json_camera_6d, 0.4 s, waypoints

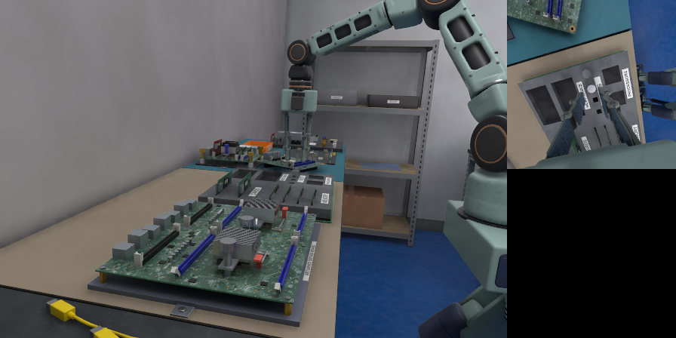R 124 -45 1095, -4 98 21, 97 8 -23, 34. Base. Camera 252, 3 -98 -21
{"arm": {"position": [0.124, -0.045, 1.095], "rotation": [0.240, -0.196, 0.951, 0.970, 0.085, -0.228], "gripper": 0.034}, "base": [0.000, 0.000, 0.000]}

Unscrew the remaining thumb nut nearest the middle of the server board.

{"arm": {"position": [0.107, -0.059, 1.019], "rotation": [0.712, -0.124, 0.691, 0.701, 0.176, -0.691], "gripper": 0.037}, "base": [0.000, 0.000, 0.000]}
